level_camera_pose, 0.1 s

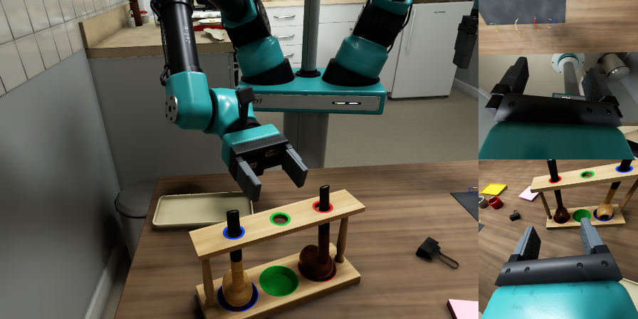R 46 287 444, 43 26 -86, -89 -1 -45, 70. L 397 142 545, 0 100 0, -98 0 18, 94. Camera 1181, -2 49 87, 100 4 0
R511572361543526414411499455070 L599535386500600500402500518094

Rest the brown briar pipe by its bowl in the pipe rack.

R511570363543527414411499455070
